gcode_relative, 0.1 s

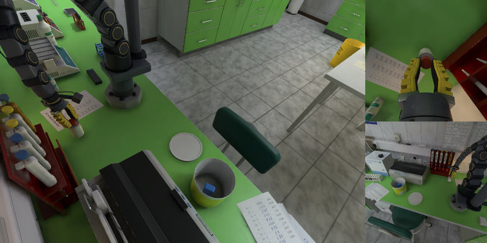R 106 -252 99, 20 16 -97, 61 -79 0, 19. Camera 652 -254 644, -44 47 -76, 62 78 12

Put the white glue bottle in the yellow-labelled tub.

G91 G1 X7.9 Y2.6 Z21.2 A-0.1 B0.2 C-3.3 S7.8
